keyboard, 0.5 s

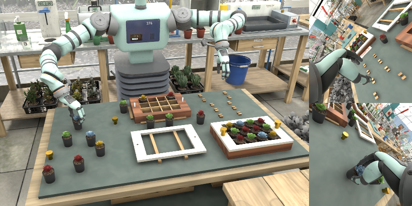R -330 637 992, 0 100 0, 84 0 -54, 32, tips 13 16 105, 18 61 105, 3 61 105. L 312 526 1209, 0 100 1, -21 -1 98, 50, tips 13 -8 105, 18 -71 106, 3 -70 105. Base. Camera 699, 0 49 87, 100 0 0

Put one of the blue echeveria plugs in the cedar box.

R> d31 r71 w19 x15 L> x1
